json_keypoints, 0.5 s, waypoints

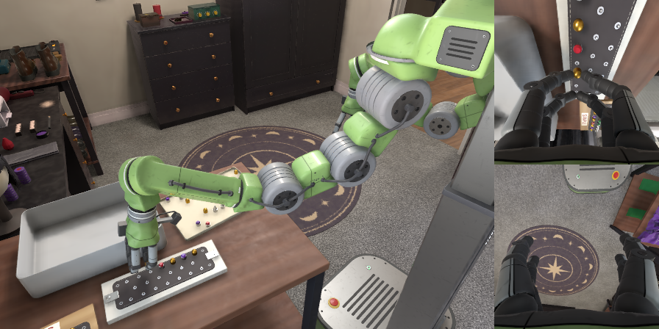R 362 -141 61, 0 0 -100, 0 100 0, 126, tips 18 -74 147, 18 74 147, -18 74 147, -18 -74 147. L 344 736 64, 6 25 -97, -97 23 0, 9, tips 18 13 146, 18 -12 146, -18 -7 144, -18 7 144. Base. Camera -209 836 705, 63 -51 -59, -65 -76 -4
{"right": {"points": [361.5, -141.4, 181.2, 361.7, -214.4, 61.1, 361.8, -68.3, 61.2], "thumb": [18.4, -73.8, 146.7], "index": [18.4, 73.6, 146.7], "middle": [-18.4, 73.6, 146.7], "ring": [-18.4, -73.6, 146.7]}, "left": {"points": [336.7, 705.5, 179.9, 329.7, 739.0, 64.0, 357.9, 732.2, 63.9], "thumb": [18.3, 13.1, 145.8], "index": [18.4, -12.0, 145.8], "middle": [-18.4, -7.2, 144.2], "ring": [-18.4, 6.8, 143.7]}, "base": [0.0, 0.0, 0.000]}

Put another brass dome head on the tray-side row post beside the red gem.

{"right": {"points": [361.6, -141.1, 181.2, 361.8, -214.2, 61.3, 361.8, -68.1, 61.2]}, "left": {"points": [338.3, 704.6, 159.2, 335.8, 737.1, 43.2, 355.3, 732.5, 43.2], "thumb": [18.3, 9.7, 144.6], "index": [18.4, -5.5, 143.4], "middle": [-18.4, -6.1, 143.0], "ring": [-18.4, 5.6, 143.1]}, "base": [0.0, 0.1, 0.000]}
